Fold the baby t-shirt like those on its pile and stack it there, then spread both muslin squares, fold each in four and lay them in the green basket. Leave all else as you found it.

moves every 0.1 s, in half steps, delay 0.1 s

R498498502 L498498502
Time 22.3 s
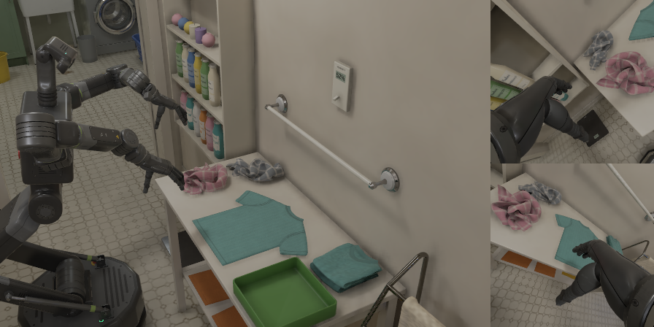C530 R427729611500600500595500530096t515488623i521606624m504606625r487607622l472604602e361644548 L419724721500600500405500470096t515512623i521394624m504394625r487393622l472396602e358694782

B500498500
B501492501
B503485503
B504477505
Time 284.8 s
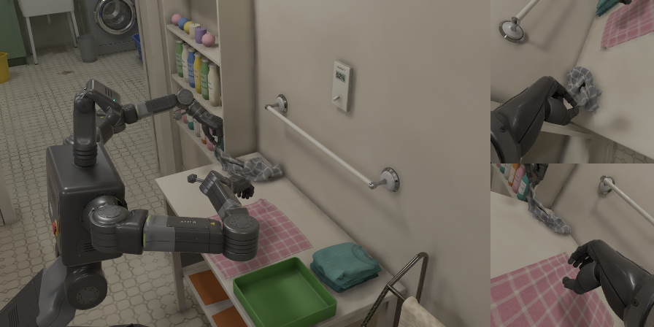C530 R488747617515595526546470583030t516524624i521569626m504570626r487570622l472572609e493702507 L465743715518598500409517538000t515460623i516446624m506455563r490457556l478458551e368703690

L486472499495488505500
L485474501495486505500
L484476501493486505500
L486478499493488505500
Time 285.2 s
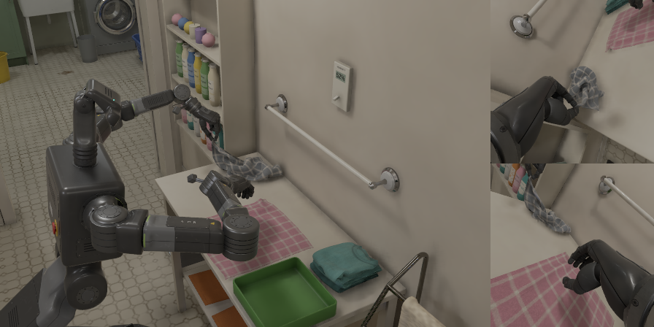C530 R488747617515595526546470583030t516524624i521569626m504570626r487570622l472572609e493702507 L463737715515599498405515528000t515460623i516446624m506455563r490457556l478458551e366701690

L492484498
L496492499500496500500
hold
hold
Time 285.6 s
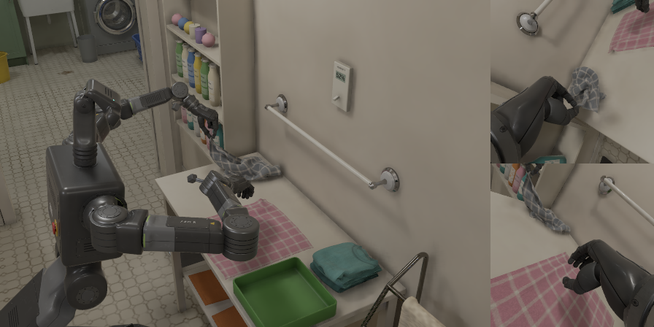C530 R488747617515595526546470583030t516524624i521569626m504570626r487570622l472572609e493702507 L461736716514599496404514523000t515460623i516446624m506455563r490457556l478458551e364700691

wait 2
L499496496
L501496494 B500501500
L502496492 B500503500
L502496488 B501504500
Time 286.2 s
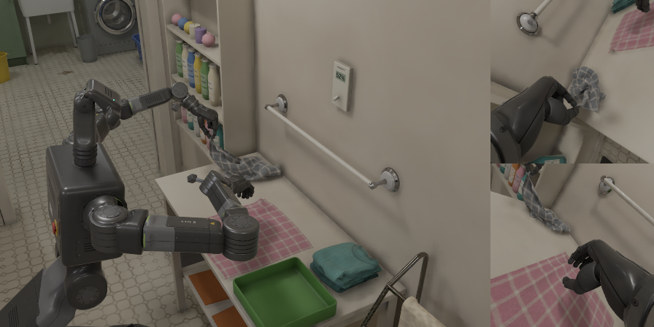C530 R488747617515595526546470583030t516524624i521569626m504570626r487570622l472572609e493702507 L461735715514599496404514523000t515460623i516446624m506455563r490457556l478458551e363700691

L501498486e502492502 B501506500
L503498484 B501507500
L504496480 B501509500
L506496479 B501510500
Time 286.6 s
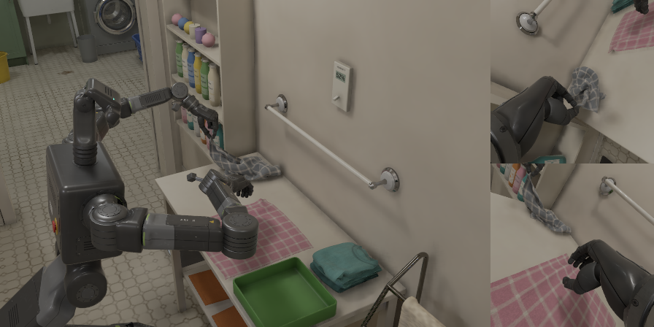C530 R488747619515595526546470583030t516524624i521569626m504570626r487570622l472572609e492702510 L461736715514599496404514523000t515460623i516446624m506455563r490457556l478458551e362699693

L507498477 B501511500
L508498473 B502512500
L508496471 B502513500
L508496469 B502514500
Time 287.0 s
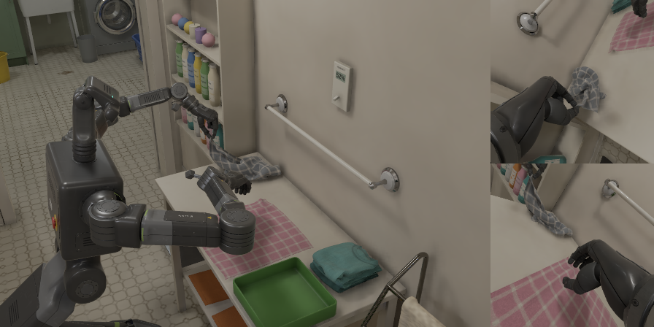C530 R486747625515595526546470583030t516524624i521569626m504570626r487570622l472572609e490702516 L461735715514599496404514523000t515460623i516446624m506455563r490457556l478458551e360699699

L509498467 B502514500
L509496467 B502515500
L509496465 B502516499
L509496465 B502517499
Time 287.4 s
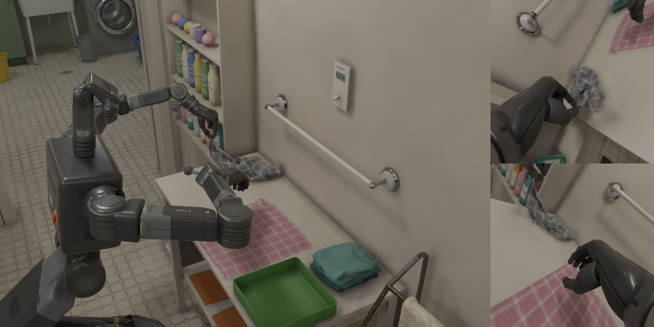C530 R484747631515595526546470583030t516524624i521569626m504570626r487570622l472572609e488702522 L461735715514599496404514523000t515460623i516446624m506455563r490457556l478458551e357699705

L509498467 B502516500
L511498466 B502516500
L512496464 B502516500
L510496463 B502516500
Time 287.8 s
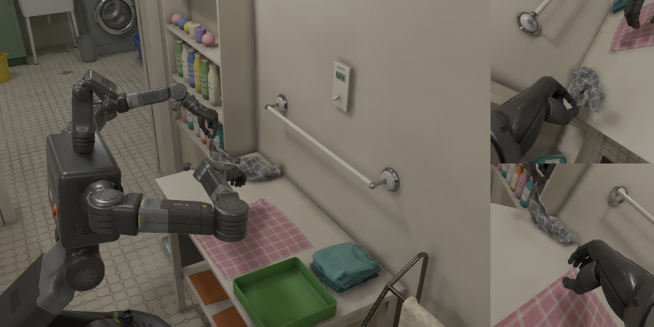C530 R482747637515595526546470583030t516524624i521569626m504570626r487570622l472572609e486702527 L461735716514599496404514523000t515460623i516446624m506455563r490457556l478458551e356699711

L509496467 B502516500
L508498469 B502515500
L508498469 B502514500
L508496469 B502514500
